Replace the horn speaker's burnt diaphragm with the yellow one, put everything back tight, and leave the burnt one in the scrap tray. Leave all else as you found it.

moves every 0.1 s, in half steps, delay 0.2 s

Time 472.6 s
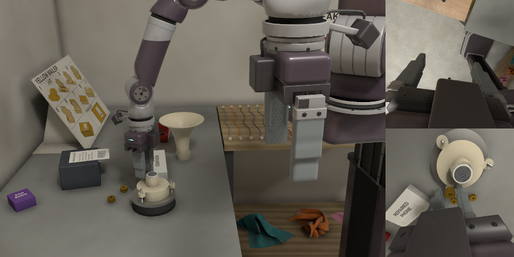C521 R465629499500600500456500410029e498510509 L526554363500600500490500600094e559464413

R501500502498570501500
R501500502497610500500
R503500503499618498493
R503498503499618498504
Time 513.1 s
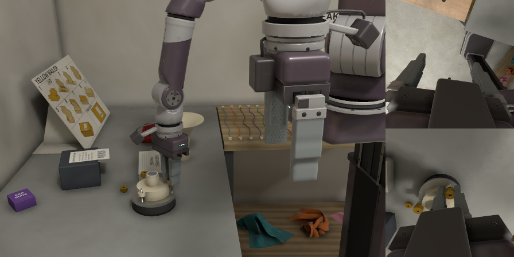C521 R483629489500600500564500423020e505506499 L526554363500600500490500600094e559464413

R501498502501382502500
R501498502501382502500
R501498502500384500500
R500498503500384500500
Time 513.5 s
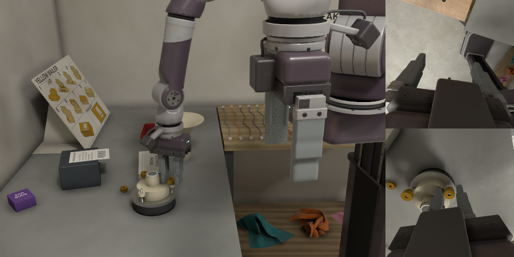C521 R483629489500600500596500472028e505506499 L526554363500600500490500600094e559464413

R500498503501384502500
R503498503501382502500
R504498502500382500500
R501500502500384500500
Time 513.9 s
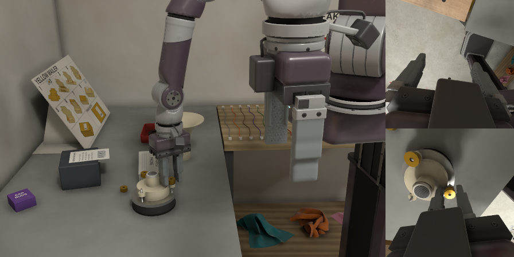C521 R483629489500600500582500557028e505506499 L526554363500600500490500600094e559464413

R501500502501384502500
R501498502501384502500
R501498502501384502500
R501498502501384502500
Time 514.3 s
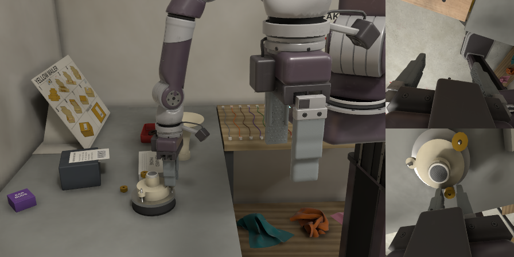C521 R483630489500600500506500600028e505506499 L526554363500600500490500600094e559464413

R503498503503382500500
R503498503503382500500
R501498502500384500500
R501498502500384500500
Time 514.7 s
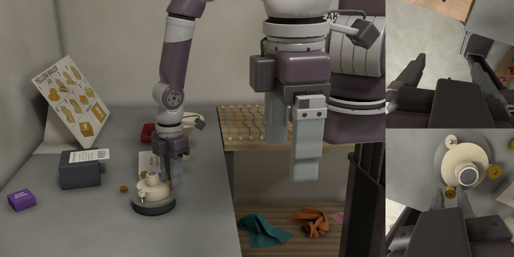C521 R483629489500600500426500567028e505506499 L526554363500600500490500600094e559464413

R501498502501384502500
R501498502501384502500
R501500502501384502500
R501500502501384502500
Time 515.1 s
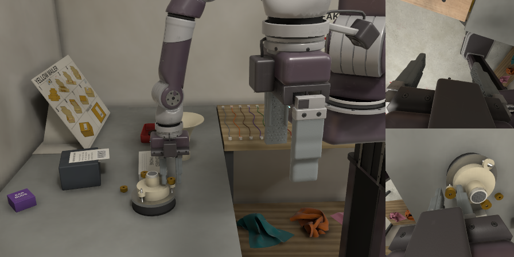C521 R483629489500600500401500484028e505506499 L526554363500600500490500600094e559464413

R503498503500384500500
R503498503500382500500
R501498502501382502500
R501498502500400503487
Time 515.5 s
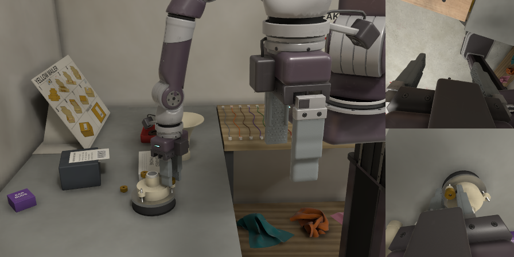C521 R483629489500600500450500413028e505506499 L526554363500600500490500600094e559464413

R501498502498482501500
R501498502499570498500
R501500502499610498500
R501500502499618498494
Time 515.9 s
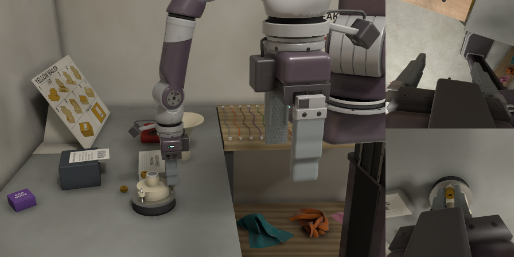C521 R483629489500600500506500400020e505506499 L526554363500600500490500600094e559464413

R503500503499616498500
R503498503498616501500
R503500503498616501500
R503500503499616498500
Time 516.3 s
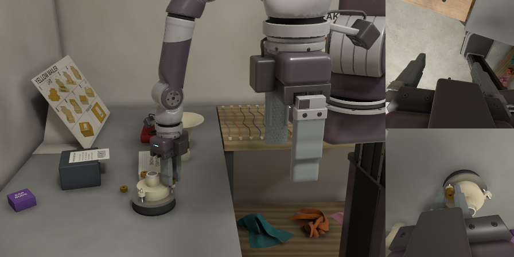C521 R483629489500600500436500423020e505506499 L526554363500600500490500600094e559464413

R503500503499616498500
R503500503497616500500
R503500503497616500500
R504500505499616498500
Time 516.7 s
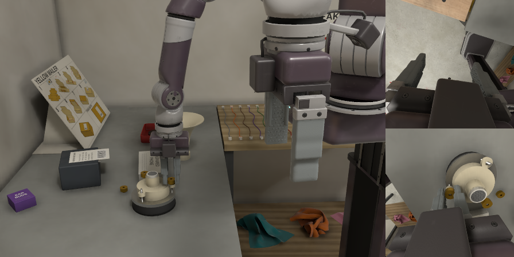C521 R483629488500600500400500501020e505506499 L526554363500600500490500600094e559463413

R505500503499616498500
R505498503499616498500
R505498503497614497500
R504500502497614497500
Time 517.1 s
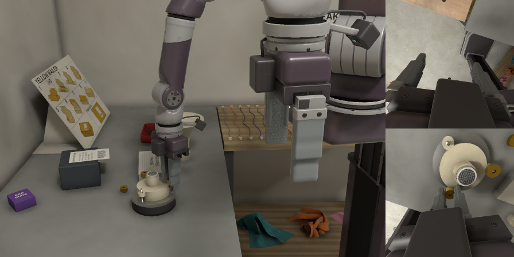C521 R483629489499600500447500585020e505506499 L526554363500600500490500600094e559463413

R504498502499616498500
R504498502497616500500
R504498502497616500500
R504498502497616500500
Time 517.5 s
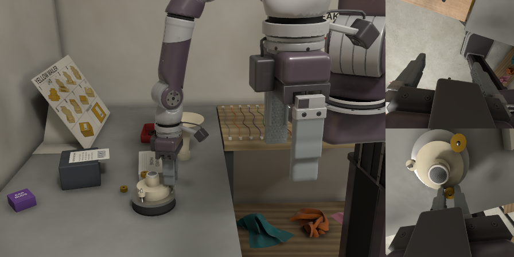C521 R483630489500600500531500595020e504506499 L526554363500600500490500600094e559463413

R504500502497616500500
R504500502497616500500
R504500502499616498500
R503498500499616498500
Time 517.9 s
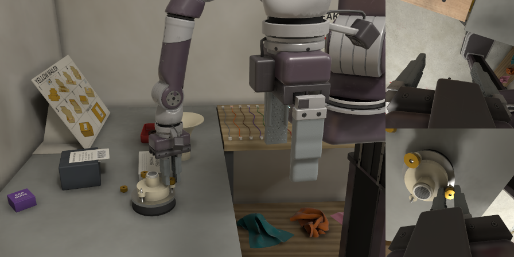C521 R483630489500600500593500536020e504506499 L526554363500600500490500600094e559463413

R503498500497616500500
R503500500497608500500
R503498500499566498500
R503498500500522500500
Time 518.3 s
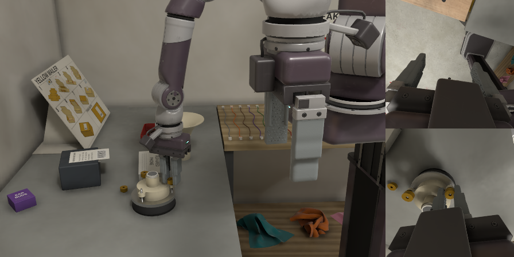C521 R483630489500600500586500450020e504506499 L526554363500600500490500600094e559464413

hold
hold
R501498502500506500510
R501498502500502500508
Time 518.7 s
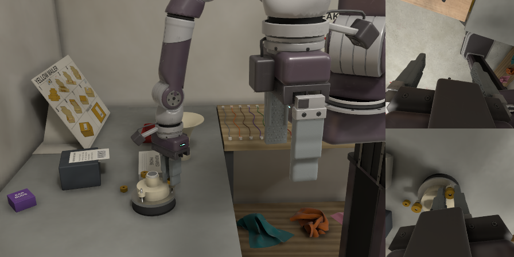C521 R483630489500600500568500427020e504506499 L526554363500600500490500600094e559464413

R501498502500458500500
R501500502500408500500
R501500502500386500500
R503498503501384502500
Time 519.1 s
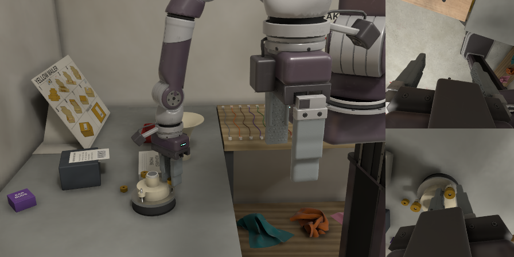C521 R483629489500600500570500429028e504506499 L526554363500600500490500600094e559464413

R503498503501384502500
R501498502500382500500
R501498502500382500500
R501498502500384500500
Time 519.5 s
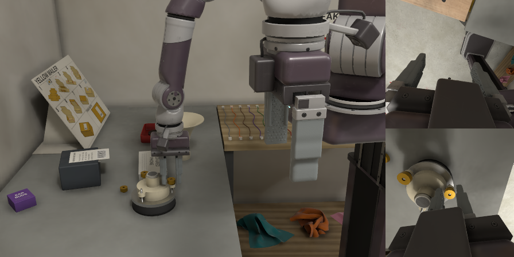C521 R483630489500600500600500505028e504506499 L526554363500600500490500600094e559464413

R501500502501384502500
R503500503501384502500
R503498503500384500500
R503498503500384500500
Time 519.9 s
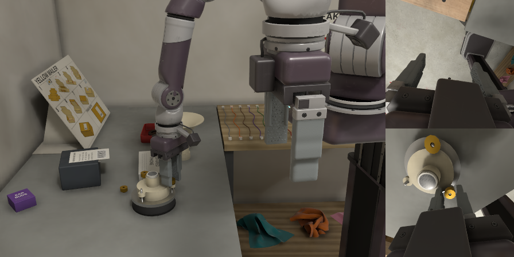C521 R483630489500600500549500587028e504506499 L526554363500600500490500600094e559464413

R501498502501384502500
R501498502501384502500
R501498502501382502500
R501498502501382502500
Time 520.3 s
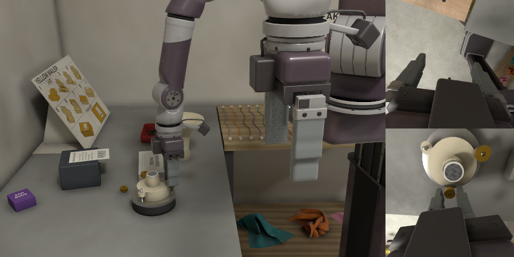C521 R483630489500600499473501596028e504506499 L526554363500600500490500600094e559464413

R501498502501384502500
R501498502501384502500
R501500502501384502500
R501500502501384502500
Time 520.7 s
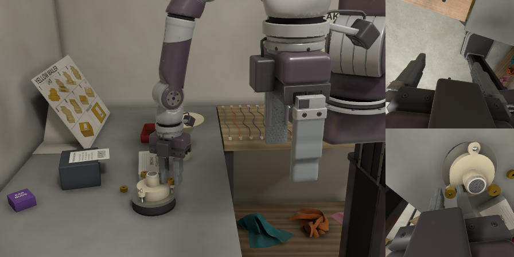C521 R483630489500600500404500529028e505506499 L526554363500600500490500600094e559464413

R501498502501384502500
R501498502501400502487
R503498503500482500500
R503498503499570498500
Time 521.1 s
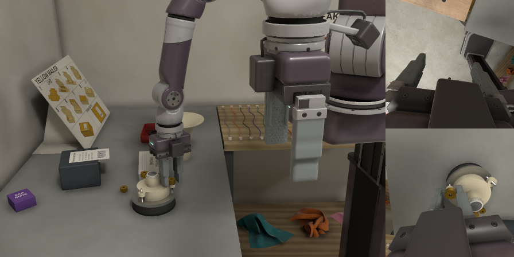C521 R483630489500600500418500443028e505506499 L526554363500600500490500600094e559464413

R503498503499610498500
R503498503500618500500
R503498503500618500494
R503498503499618498500
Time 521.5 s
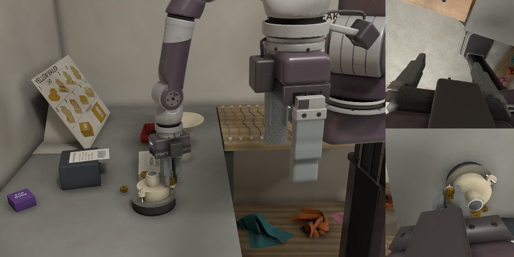C521 R483630489500600500409500458020e505506499 L526554363500600500490500600094e559464413

R503498503497616500500
R503498503497616500500
R505498503499618498500
R505498503499612498500
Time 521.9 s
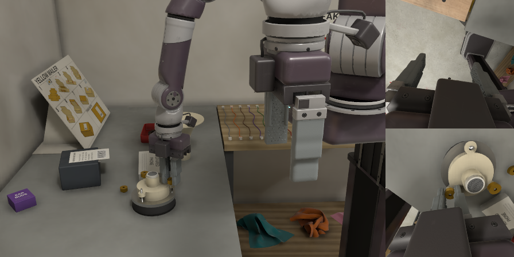C521 R483630489500600500416500555020e505506499 L526554363500600500490500600094e559463413

R504498502499590498500
R504498502499566498500
R504498502499556498500
R504498502499554498500
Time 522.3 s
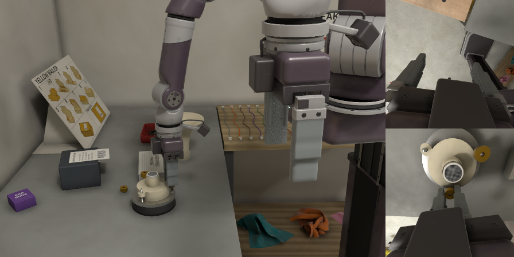C521 R483630489499600500482500598020e505506499 L526554363500600500490500600094e559463413

R504498502499552498500
R504498502499552498500
R504498502497554500500
R504498502497554500500
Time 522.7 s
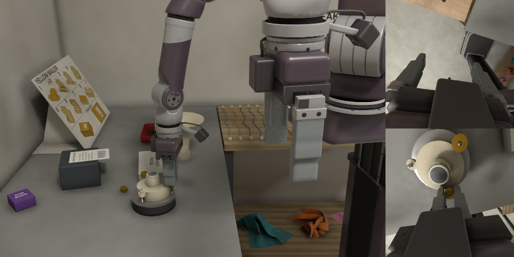C521 R483630489500600500518500598020e505506499 L526554363500600500490500600094e559463413

R504498502499554498500
R504498502499554498500
R504498502499552498500
R504498502500550500500
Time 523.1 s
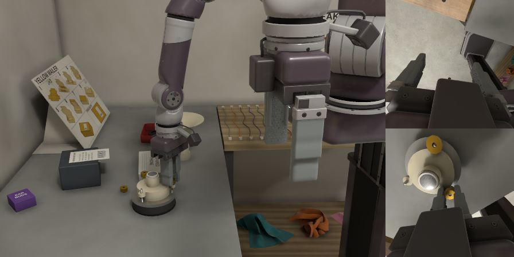C521 R483630489500600500560500580020e504506499 L526554363500600500490500600094e559463413

R504498502498540501500
R504498502497526500500
R504498502499518498500
R504498502500518500500
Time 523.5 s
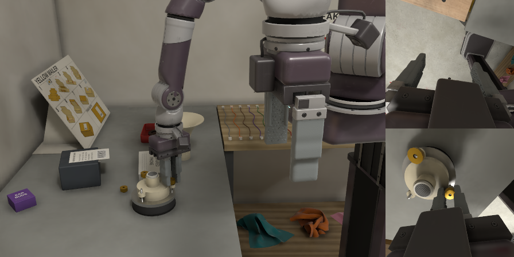C521 R483630489500600500583500556020e504506499 L526554363500600500490500600094e559463413

R504498502500520500500
R504498502500518500500
R504498502500518500500
R501498502500494500500
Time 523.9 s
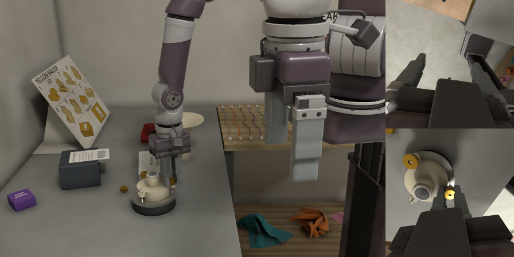C521 R483630489500600500591500542020e504506499 L526554363500600500490500600094e559463413

hold
hold
hold
hold
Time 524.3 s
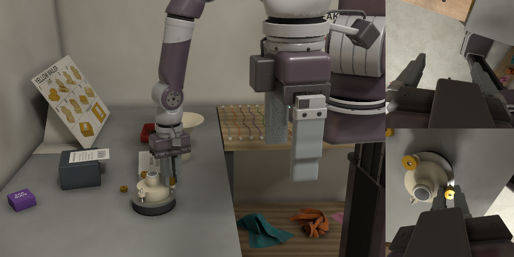C521 R483630489500600500591500541020e504506499 L526554363500600500490500600094e559463413

R503498503500500500510
R503498503500500500508
R501498502
hold
R501492502498494501500
